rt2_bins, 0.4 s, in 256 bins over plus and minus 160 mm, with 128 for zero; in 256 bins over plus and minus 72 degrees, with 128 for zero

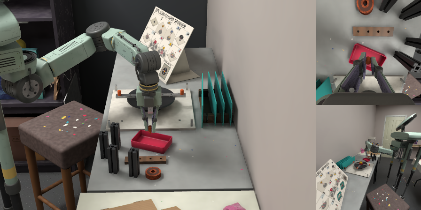R 581 -290 89, 0 0 -100, -87 50 0, 11. Base. Camera -73 -1501 908, 44 77 -47, 86 -50 -2

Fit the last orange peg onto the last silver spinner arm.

0 162 188 147 128 128 128 255 128 128 128
